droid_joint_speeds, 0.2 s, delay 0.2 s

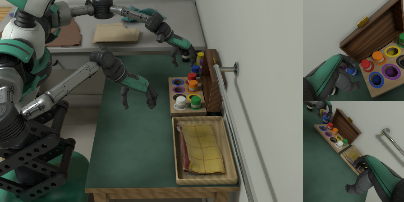R joints 106 80 -74 126 -101 71 -147, 506 -251 162, 0 0 -100, 97 25 0, 63, tips 15 8 124, 21 86 125, 4 86 125, -13 87 122, -27 89 109. L joints 101 38 -83 89 52 -68 56, 691 130 96, 10 0 -100, -100 0 -10, 48, tips 15 -15 124, 24 -78 125, 6 -79 126, -10 -40 66, -22 -39 59. Torso joints 132. Base. Camera 560 -1279 898, -1 82 -58, 100 -1 -2

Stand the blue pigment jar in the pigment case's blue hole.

[0.00, 0.00, 0.00, -0.01, 0.00, -0.01, -0.01, 0.35, 0.000, 0.000, 0.000, 0.000, 0.000, 0.000, 0.000, 0.000, 0.000, 0.000, 0.000, 0.000, 0.000, 0.000, 0.000, -0.03, -0.10, 0.03, -0.39, 0.04, 0.15, -0.23, 0.50, 0.000, 0.000, 0.000, 0.000, 0.000, 0.000, 0.000, 0.000, 0.000, 0.000, 0.000, 0.000, 0.000, 0.000, 0.000, 0.000, 0.000, 0.000, 0.00]
